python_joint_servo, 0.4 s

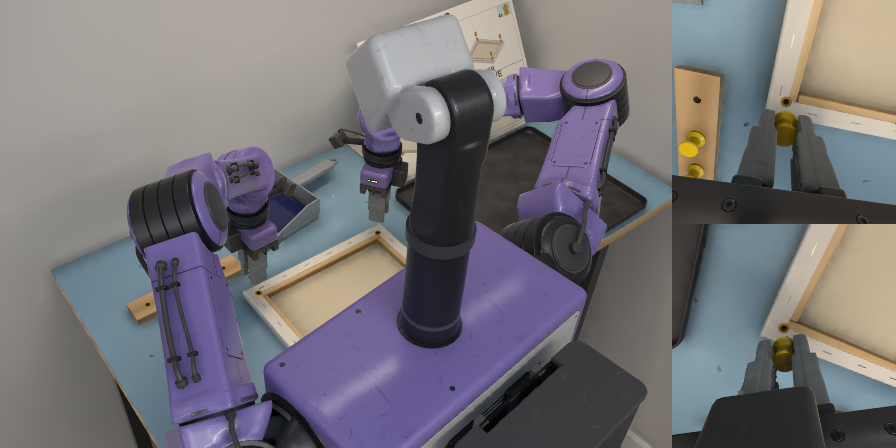R joints 134 66 35 112 -55 -85 -148, 459 -342 75, 0 0 -100, -48 88 0, 18. L joints 127 -18 37 75 -6 -65 154, 492 -75 75, 0 1 -100, -100 8 0, 18. Torso joints 744. Base. Camera -272 419 1005, 55 -49 -68, -67 -74 -1
right.servo_j([2.338, 1.153, 0.610, 1.951, -0.956, -1.480, -2.587])
right.gripper.move(0.018)
left.servo_j([2.220, -0.316, 0.645, 1.307, -0.112, -1.138, 2.692])
left.gripper.move(0.018)
torso.move(0.744)
base.move(0.000, 0.000, 0.000)

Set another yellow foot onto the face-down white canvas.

right.servo_j([2.332, 1.152, 0.610, 1.949, -0.961, -1.473, -2.589])
right.gripper.move(0.000)
left.servo_j([2.212, -0.316, 0.655, 1.308, -0.126, -1.133, 2.701])
left.gripper.move(0.000)
